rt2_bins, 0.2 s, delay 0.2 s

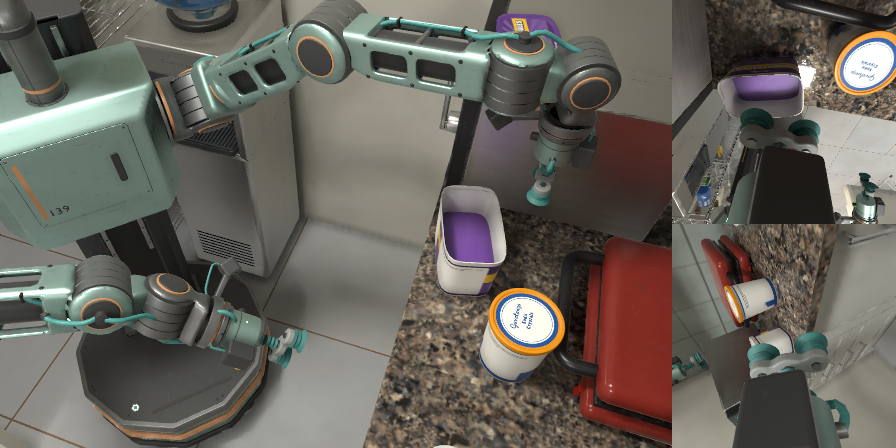R 583 203 141, 47 74 -48, -13 -48 -87, 40. L 565 608 270, 2 1 -100, 66 -75 1, 40. Camera 924 106 863, -56 27 -78, 44 90 0

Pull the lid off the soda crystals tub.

0 140 143 112 154 120 118 0 152 111 109 128 127 139 0
